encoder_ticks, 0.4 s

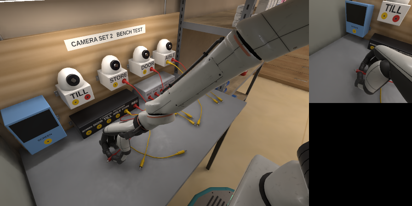R joints -20 19 124 -64 -17 97, 575 300 819, -7 43 -90, 99 17 0, 0, tips 25 52 154, 26 78 156, 9 65 89, -14 62 79, -31 59 72. Torso joints 438. Base. Camera 240 401 1344, 55 -55 -63, -71 -71 0
1820,2264,3459,1315,1858,3147,0,25,52,154,26,78,156,9,65,89,-14,62,79,-31,59,72,438,0,0,2048

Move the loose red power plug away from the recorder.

1827,2303,3441,1342,1838,3117,0,28,76,139,31,55,140,9,64,89,-15,62,79,-31,59,72,438,0,0,2048
